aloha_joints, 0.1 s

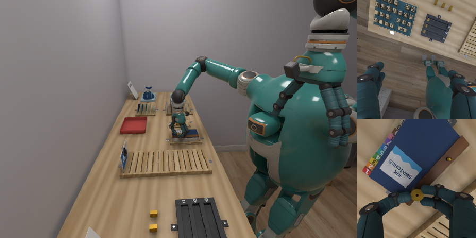R joints 88 95 -95 120 -90 64 105, 370 -371 44, -1 0 -100, -48 88 0, 15, tips 0 -17 129, 12 16 131, -12 14 130. L joints 12 140 27 104 -36 95 -57, 328 293 407, 0 0 -100, 0 -100 0, 126, tips 0 75 145, 12 -74 147, -12 -74 147. Torso joints 463. Base. Camera 707 560 580, -31 -86 -40, -94 34 0
[0.217, 2.446, 0.474, 1.810, -0.630, 1.655, -0.991, 1.00, 0.000, 0.075, 0.145, 0.012, -0.074, 0.147, -0.012, -0.074, 0.147, 1.535, 1.655, -1.653, 2.101, -1.568, 1.112, 1.834, 0.12, 0.000, -0.017, 0.129, 0.012, 0.016, 0.131, -0.012, 0.014, 0.130, 0.463, 0.000, 0.000, 0.000]

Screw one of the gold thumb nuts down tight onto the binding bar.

[0.214, 2.446, 0.473, 1.810, -0.630, 1.654, -0.992, 1.00, 0.000, 0.075, 0.145, 0.012, -0.074, 0.147, -0.012, -0.074, 0.147, 1.513, 1.658, -1.631, 2.102, -1.570, 1.119, 2.321, 0.00, 0.000, -0.013, 0.127, 0.012, 0.011, 0.129, -0.012, 0.012, 0.130, 0.463, 0.000, 0.000, 0.000]
